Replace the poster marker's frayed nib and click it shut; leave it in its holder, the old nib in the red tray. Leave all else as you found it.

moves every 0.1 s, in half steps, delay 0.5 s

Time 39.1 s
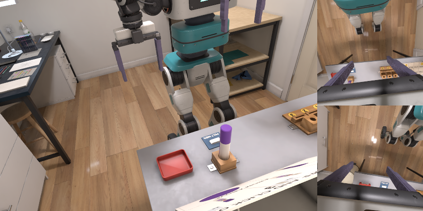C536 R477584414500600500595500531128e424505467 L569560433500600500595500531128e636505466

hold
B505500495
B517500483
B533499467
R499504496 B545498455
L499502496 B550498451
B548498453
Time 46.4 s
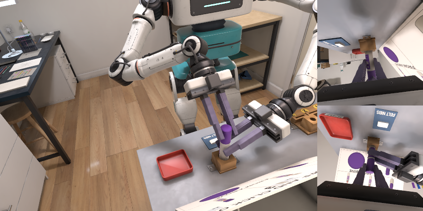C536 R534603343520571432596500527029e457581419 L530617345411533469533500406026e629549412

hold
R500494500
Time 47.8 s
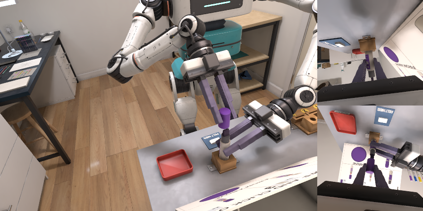C536 R532589346519571432596500527029e456575416 L530617345411533470532500405026e628549411

R469594532
R477598524
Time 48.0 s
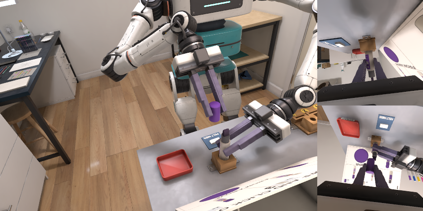C536 R526588352519570432596500527029e450575419 L530617345411533470532500405026e628549411

R484598517e485512544
R492580509e494512527
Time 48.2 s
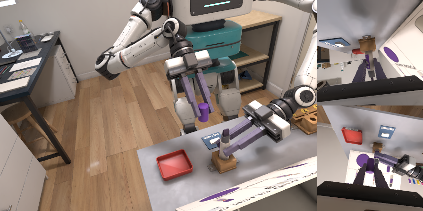C536 R520595358520571432596500527029e442576427 L530617345411533469532500405026e628549411

R497558504e503514515
R500534500e505510507
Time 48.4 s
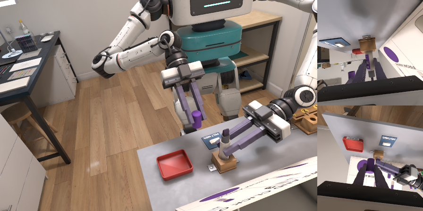C536 R516605362519571432596500527029e437578435 L530617345411533469532500405026e628549411

R500516500e504506503
Re502502500
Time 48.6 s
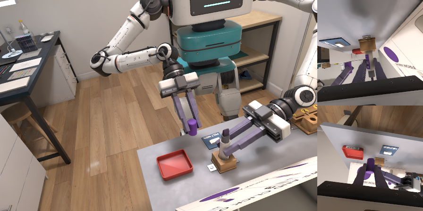C536 R514616365520571432596500527029e433579442 L530617345411533469532500405026e628549411

hold
hold
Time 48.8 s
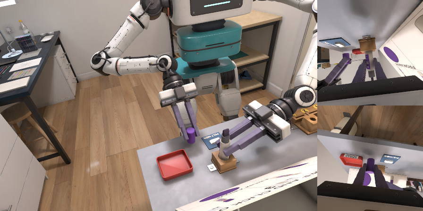C536 R513625366519571432596500527029e433581446 L530617345411533469532500405026e628549411

R500500500500500500517
hold
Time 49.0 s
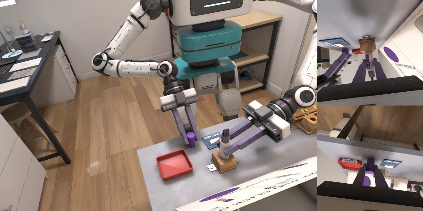C536 R513629366520571432596500527029e433582447 L530617345411533469532500405026e628549411

hold
hold
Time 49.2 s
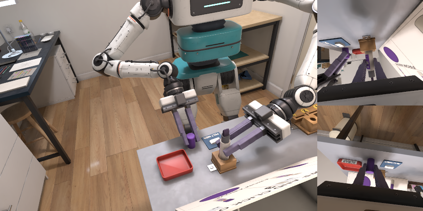C536 R513630366519571432596500527029e433582447 L530617345411533469532500405026e628549411

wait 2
R500492502
R499478506
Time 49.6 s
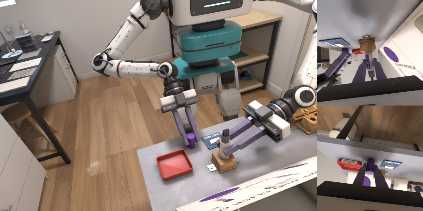C536 R513630366520571432596500527029e433582447 L530617345411533469532500405026e628549411

R498460510
R501438513
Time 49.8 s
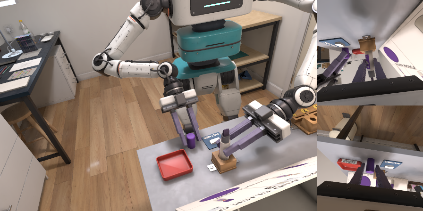C536 R513630366520571432596500527046e433582447 L530617345411533469532500405026e628549411

R512426502500500500488
R528426483
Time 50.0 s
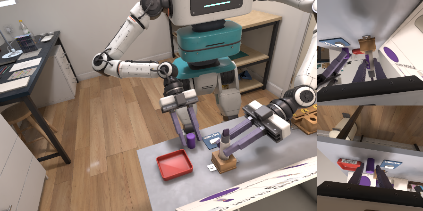C536 R513630366519571432596500527046e433582447 L530617345411533469532500405026e628549411

R543430468
R550434457
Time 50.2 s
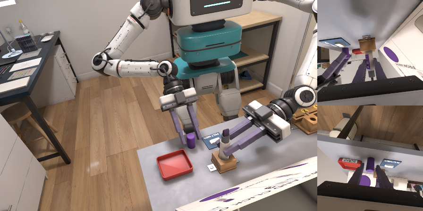C536 R512628367519571432596500527046e433581447 L530617345411533469532500405026e628549411

R553436450e567500424
R556440448e569490424
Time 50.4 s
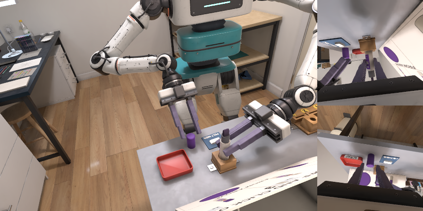C536 R512621368520571432596500527046e432579446 L530617345411533469532500405026e628549411

R549454451
R538476455
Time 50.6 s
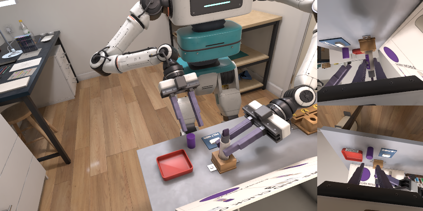C536 R515613366520571432596500527046e434580441 L530617345411533469532500405026e628549411

R527500461
R516520464
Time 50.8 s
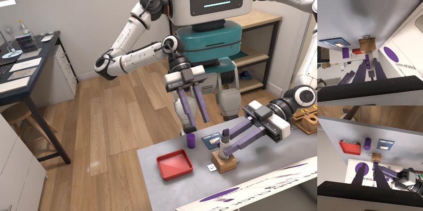C536 R521605362519571432596500527034e441581433 L530617345411533469532500405026e628549411

R508526471
R504520482
